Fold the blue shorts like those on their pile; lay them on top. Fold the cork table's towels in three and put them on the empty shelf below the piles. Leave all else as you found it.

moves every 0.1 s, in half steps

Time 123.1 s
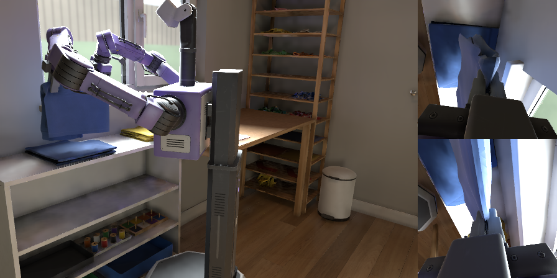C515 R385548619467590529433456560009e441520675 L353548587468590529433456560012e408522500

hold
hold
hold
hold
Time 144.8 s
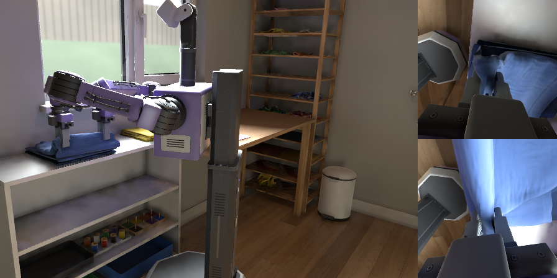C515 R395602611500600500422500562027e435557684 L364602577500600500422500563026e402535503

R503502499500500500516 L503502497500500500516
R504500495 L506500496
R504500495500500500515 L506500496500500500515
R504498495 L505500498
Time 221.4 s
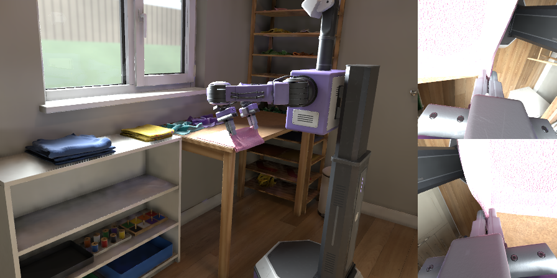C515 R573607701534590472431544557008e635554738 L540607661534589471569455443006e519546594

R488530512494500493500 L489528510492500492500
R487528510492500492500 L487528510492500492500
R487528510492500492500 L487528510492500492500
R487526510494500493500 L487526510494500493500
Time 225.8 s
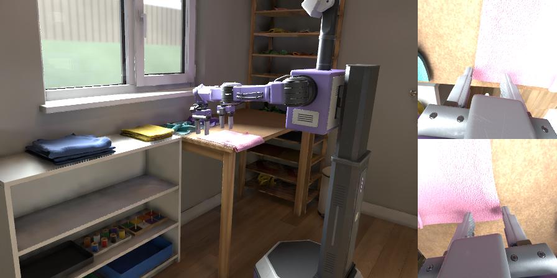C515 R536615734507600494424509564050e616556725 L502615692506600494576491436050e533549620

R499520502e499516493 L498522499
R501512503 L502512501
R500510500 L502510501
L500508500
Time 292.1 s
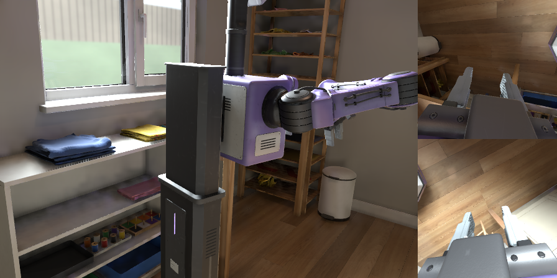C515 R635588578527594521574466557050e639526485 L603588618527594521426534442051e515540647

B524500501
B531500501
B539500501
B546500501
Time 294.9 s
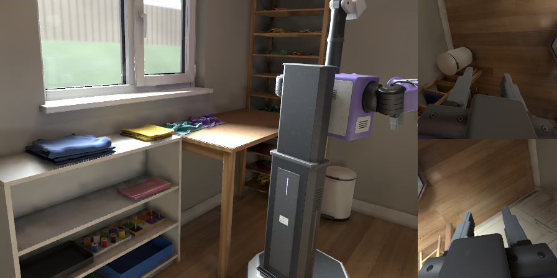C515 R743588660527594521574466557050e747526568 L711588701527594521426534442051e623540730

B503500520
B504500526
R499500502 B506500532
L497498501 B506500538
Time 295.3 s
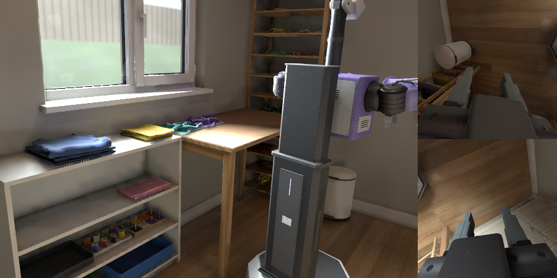C515 R740589670526594523570466563050e750526578 L705589708525594523430534437051e615540730

B507500543
R499500502 B508500548
R497500501500498500500 B509500553
B509500558
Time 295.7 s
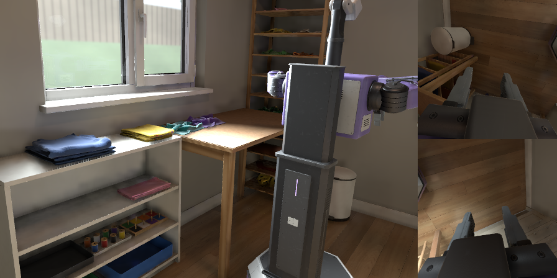C515 R731589687522594526561466572050e754526598 L692588721522594526439534428051e599540730

B510500563
L498500499 B511500567
B512501571
R499500502 B512501575
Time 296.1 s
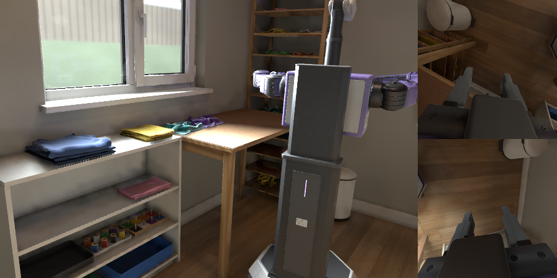C515 R716589709516594530545466582050e756526626 L671589734517594530454534418051e578540726

L497500501 B513501578
B513501580
B513501583
B514501585
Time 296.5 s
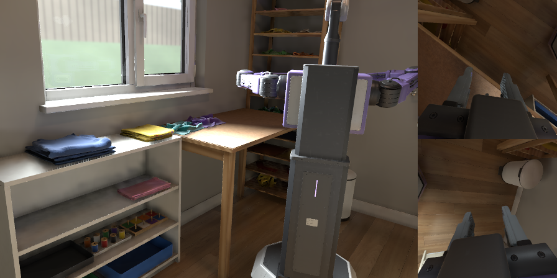C515 R692589732509594533525466591050e750526659 L643589745509594533475534410051e554540715

B514501587
B515501588
L500500500500498500500 B515501589
B515501589
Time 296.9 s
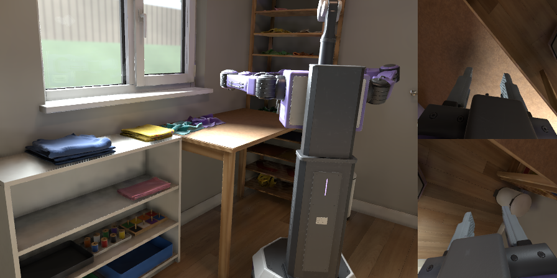C515 R661589749501594534501466594050e736526694 L610589750501594534498534406051e532540698

B514501590
B514501590
B514501589
B514501587
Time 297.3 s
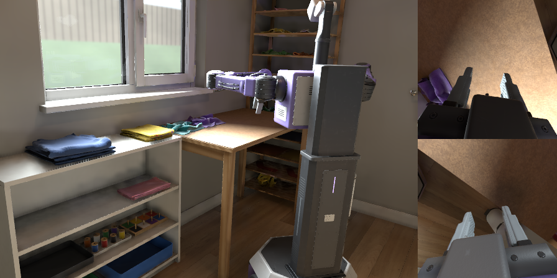C515 R626589757492594533477466591050e712526723 L576589745492594533523534409051e515540675

B514501585
B514501583
B513501581
B513501578
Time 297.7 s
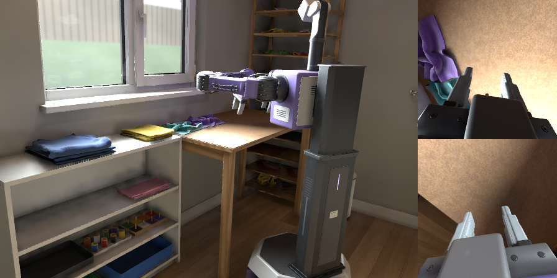C515 R592589757484594530456466583050e684526745 L547589733484594530545534417051e504540651

B512501575
B512501571
B511501567
B511501563
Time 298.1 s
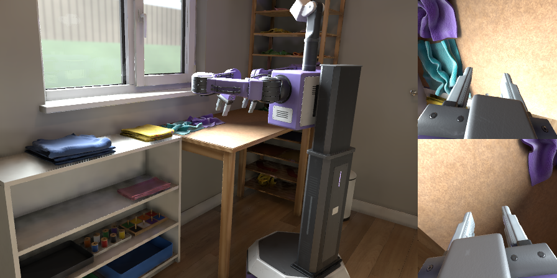C515 R564589750478594526439466572050e656526758 L524589717478594526561534428051e500540628

B510501558
R502498501 B509501553
L502500501 B507501548
B507501543
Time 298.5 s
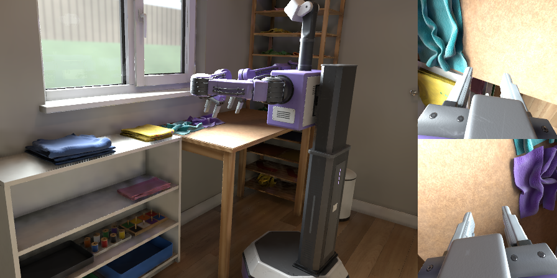C515 R543589741474594522428466561050e634526763 L510589702474594522572534439051e500540610

B506501537
L500500500500502500500 B505501531
B504501526
R502500501 L502498501 B504501521
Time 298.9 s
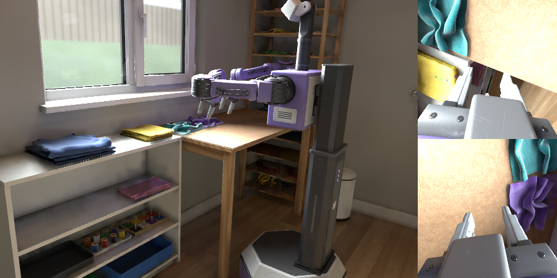C515 R532589734472594520423466554050e619526765 L502589692472594520577534446051e501540599

B503500515
R504500502 L501500503 B501500508
hold
hold
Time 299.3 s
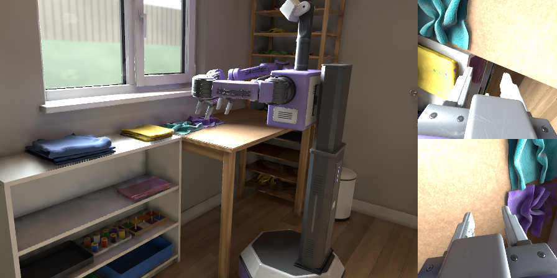C515 R529589732471594519421466551050e616526765 L500589689472594519578534448051e502540596

hold
R498500499
hold
hold
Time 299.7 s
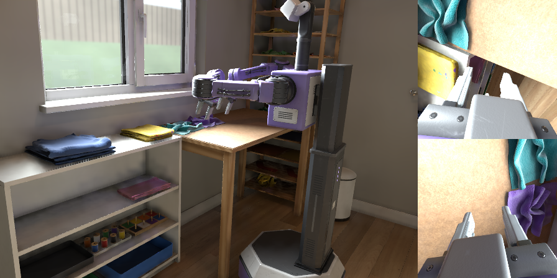C515 R529589732471594519421466551050e616526765 L500589689472594519578534448051e502540596

hold
R488512508496500494500 L494504504498500499500
R474526515494498489500 L487510510497500497500
R465536520491498485500 L483514514
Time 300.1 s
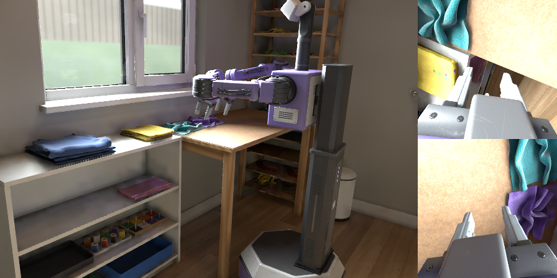C515 R526591734476596516420471552050e613527765 L499590690473595518579533448051e502540597

R465536520491496485500 L482516516498502495500
R465534520490496487500 L482514516498502495500
R465534520490496487500 L483512514497500497500
R465534520490498487500e460530482 L485512515497500497500
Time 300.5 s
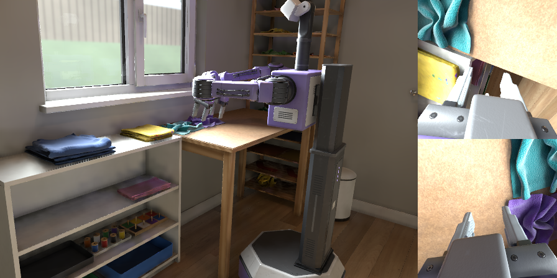C515 R519598737485598510416482551050e606530762 L496592693475596516579529447051e502541600

R465536520491498485500e457534479 L483514514497500497500
R465536520491498485500 L483514514498502495500
R465536520491498485500 L483514514497500497500
R465534520490498487500 L483512514497500497500e502512521
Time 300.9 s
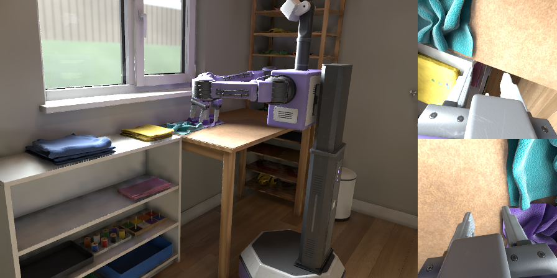C515 R513605741495600504414494551050e598536757 L492595696478597514580526446051e502542603

R465534520490498487500 L485512515497500497500e503516519
R465534520490498487500 L482512516498502495500
R468532518493498486500 L483512514498500495500
R479532513495498491500 L483514514497500497500
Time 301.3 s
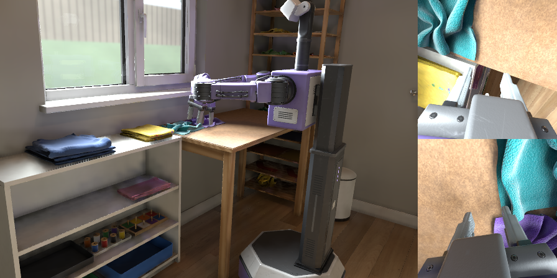C515 R507611745504600498413505550050e588543749 L489598699482597513581522445051e503545607

R489528506 L483514514497500497500
R497524503 L485512515497502497500
R498524504 L485512515497502497500
R499524502 L485512515497500497500
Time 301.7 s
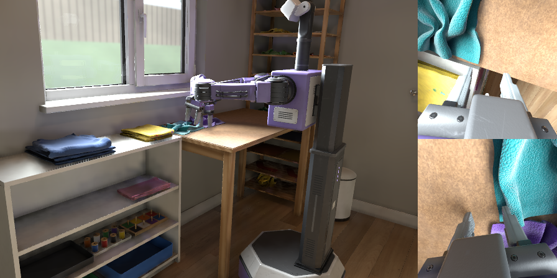C515 R506616745504600497413505550050e586546745 L486600701484598511581519444051e503546611

R500524500 L483514514497500497500
R500516500 L486512511497500497500
L490512509
R506510496 L490510507499500497500
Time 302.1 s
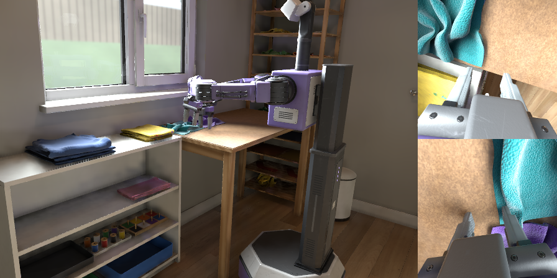C515 R506618745503600498413504550050e586547745 L484602703486599509581517444051e504546615

R511508494 L490510509499500497500
R516508489 L490510507
R518508488 L492510508498500499500
R520508489 L493508506498500499500
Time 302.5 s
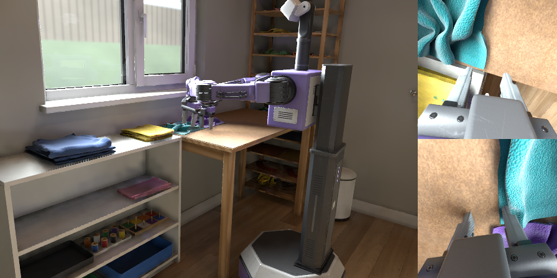C515 R507618744503600498413503550051e588546748 L482604704487599508581515444051e505547617

R520508489 L493508506
R519506491 L491508505499500497500
R517504490e514504513 L492510508
R518504488 L492508508499500497500
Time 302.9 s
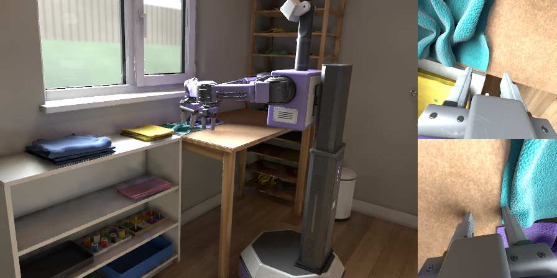C515 R510618742503600498413504550051e590545750 L480606706489599508581513444051e506548619

R517502490 L492508508e505512513
R511496494 L493508506498500499500
R505490498 L493510506498500499500
R500484500 L493508506499500497500
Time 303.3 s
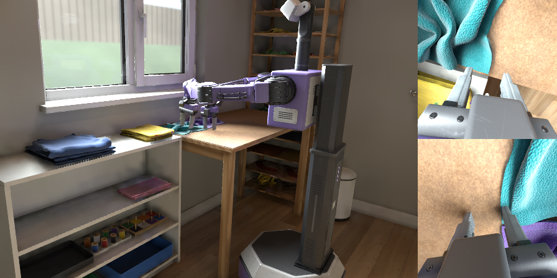C515 R512617741504600497413505550050e592545752 L479607707490599507582512443051e507550622

R499480502 L493510506499500497500
R490480507503500503500 L493508506
R483484510505500509500 L493510506498500499500
R475486513508500512500 L492508508
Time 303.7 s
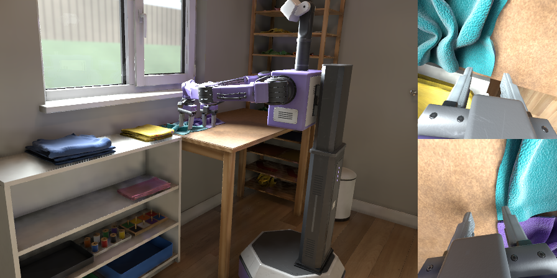C515 R510614743501600499413501550050e591543752 L478609708491599506582510443051e508550624

R474486515508500512500 L493510506499500497500
R474486515508500512500 L493508506499500497500
R476486514506500511500 L493508506
R484492511505500509500
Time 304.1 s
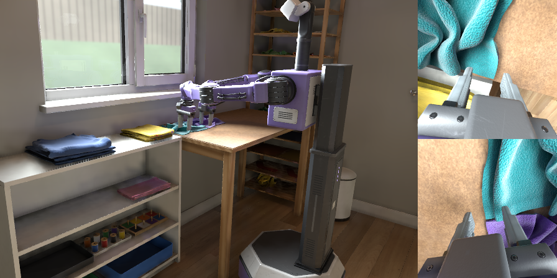C515 R505611745493600504413493549050e591542751 L476611709493600505582509443051e509551627

R493496506
L500500500
hold
hold
R497502503499500497494
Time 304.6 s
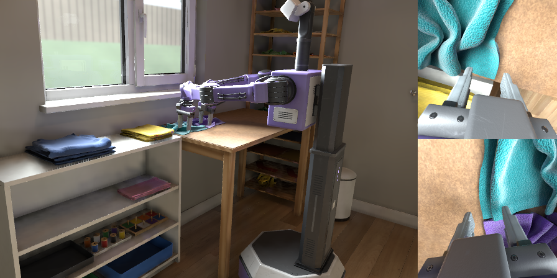C515 R505611746492600504414491549050e591541751 L476611709493600505582509443051e509551628

R490506507496502494488
R488508508495504491500
R486510507494504493494
R486508507496504494500
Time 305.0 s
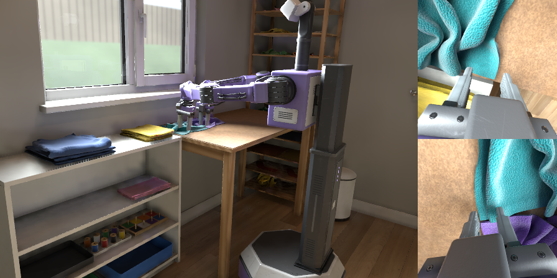C515 R503613747497600502414496551032e587543747 L476611709493600505582509443051e509551628

R488508508496504494500
R493512506
R497516503499500497500
R500518500
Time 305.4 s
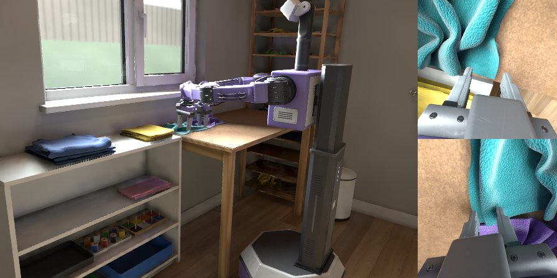C515 R501615748500600500415500553032e584546743 L476611709493600505582509443051e509551628

R500520500
R500520500
R500518500
R500512500
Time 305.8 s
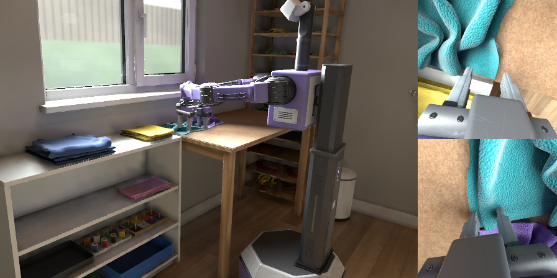C515 R501618748500600500415500552032e583547742 L476611709493600505582509443051e509551628

R500506500500500500507
R503506499
R506506496500500500508
R509506495e513502515
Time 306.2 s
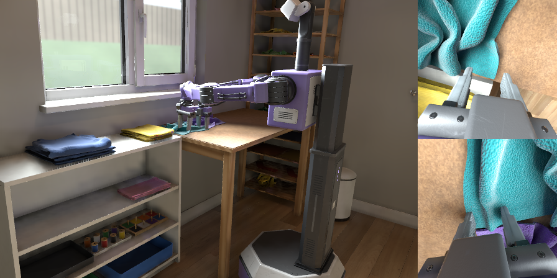C515 R501618748500600500415500552047e584547742 L476611709493600505582509443051e509551628

R511506494500500500507e511506516
R511506494
R511506494501500498508
R511506494
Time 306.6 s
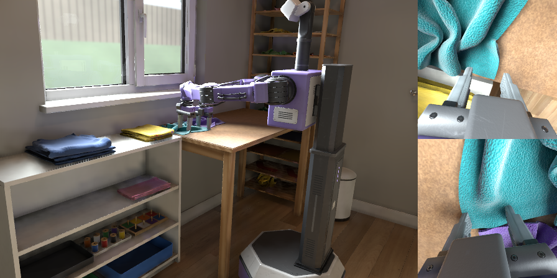C515 R503618747499600500415499553062e586547745 L476611709493600505582509443051e509551628

R511506494498500499507
R511506494498500499500
R511506494500500500508
R511506494
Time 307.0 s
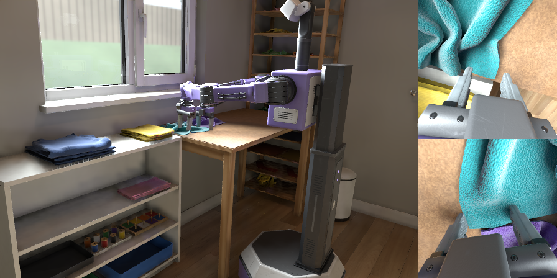C515 R505618746499600500415499553076e587547747 L476611709493600505582509443051e509551628

R510506493
hold
R506504496
R503498497
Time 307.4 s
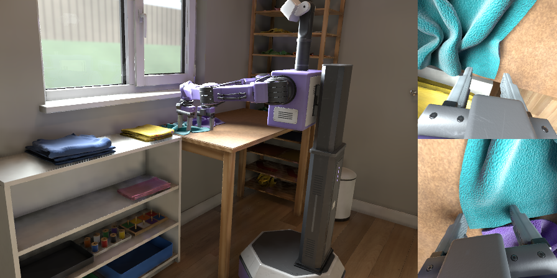C515 R506618745499600501415499553076e588546748 L476611709493600505582509443051e509551628

R503492497
R503486497
R505482498500500500490
R508480497501500503491
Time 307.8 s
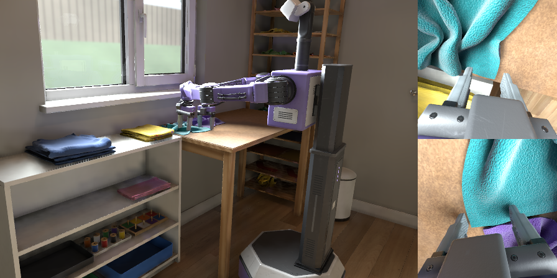C515 R506616745499600500415499553066e589545749 L476611709493600505582509443051e509551628

R511482494503500503493
R515484491504500506500
R515484491504500506491
R515484491505500509500
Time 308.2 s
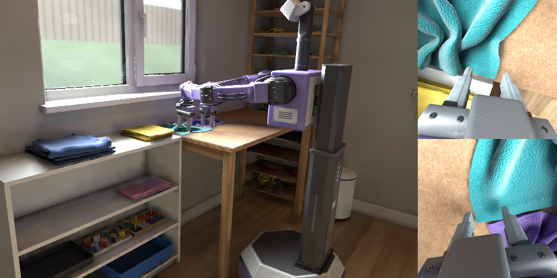C515 R509613744496600503415495553050e592542753 L476611709493600505582509443051e509551628

R513486490504500506500
R510490493502500505500
hold
R501500498500500500500
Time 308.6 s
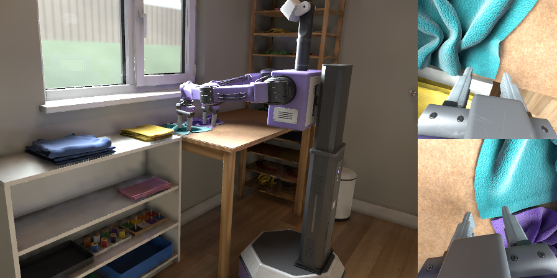C515 R510611742492600504415491553050e595539755 L476611709493600505582509443051e509551628

R500500500
hold
R500502500 L500502500
R497512501 L500512500498500499500
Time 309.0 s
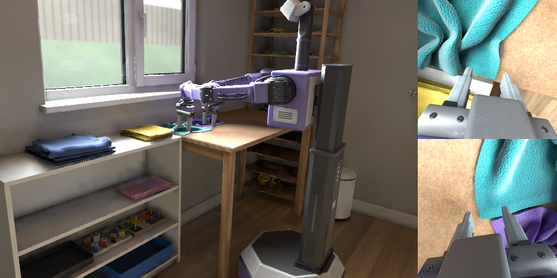C515 R510611743493600505415491553050e595539755 L476611709493600505582509443051e509551628

R497522501499500497500e493518495 L500524500499502497500
R495530502e492522494 L497530501497502497500
R494530504499500497500e492522492 L497530501499502497500
R497524503 L499524502
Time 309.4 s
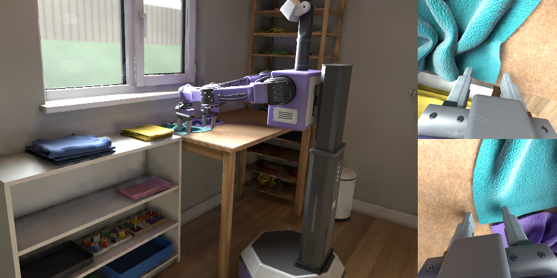C515 R509616743494600504415493553050e594543754 L476616709494600504581507442051e510553630

R499516502 L500518500500502500500
R500512500 L500512500
R500510500 L500510500
R500508500 L500506500
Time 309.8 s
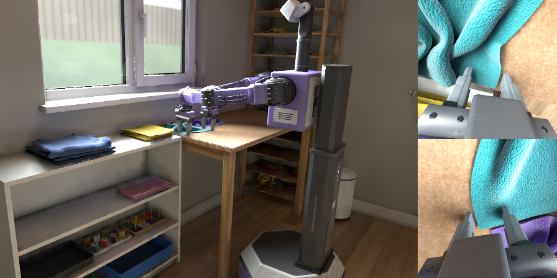C515 R509619743494600504415493552050e593544753 L476619709494600504581507442051e511555630

R500506500500500500493 L500504500500500500493
R497506501 L497502501
R494506504500500500493 L494502504500500500491
R493506506 L493502506
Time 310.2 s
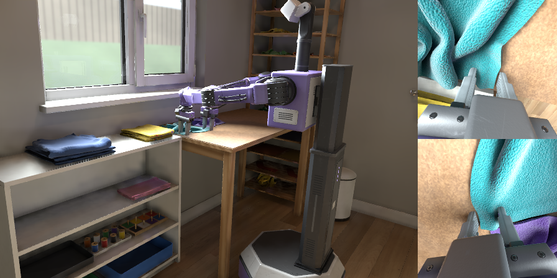C515 R509619743494600504415493552037e593544753 L476619709494600504581507442037e511555631

R491504505500500500492 L491502505500500500492
R490504507 L490502507
R491504505500500500495 L493504506500500500494
R491506505 L492504508
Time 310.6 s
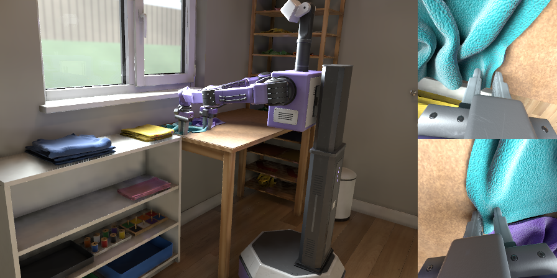C515 R508619744494600504415493552023e592545752 L474619710494600504581507442023e512555632

R493506506500500500493 L493504506498500499493
R490506507 L490504507
R490506507498500499494 L491504505500500500493
R490506507 L490504507
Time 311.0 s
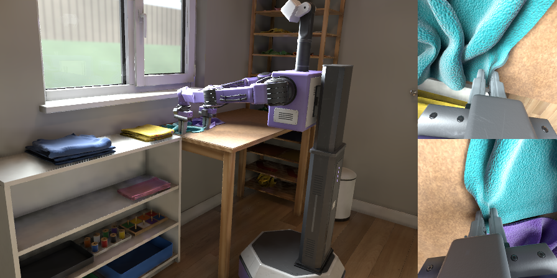C515 R506619745494600504415493552012e591545751 L473619711494600504581507442011e513554635

R491506505500500500494 L491506505500500500496
R491506505500500500495 L491506505
R491508505 L491506505
R493508506
